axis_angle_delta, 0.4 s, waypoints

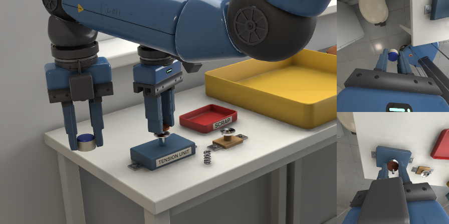R 572 -40 73, 0 0 -100, 0 -100 0, 30. L 563 182 129, 0 0 -100, -67 -74 0, 28. Base. Camera 0 780 472, 52 -78 -35, -84 -54 -5

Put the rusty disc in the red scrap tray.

right position: -0.1 -0.4 5.3; gripper: 0.0
left position: 0.0 0.0 0.0; rotation: 0.69 -0.36 -0.62 0.1; gripper: 0.0
base: 0.0 0.0 0.0
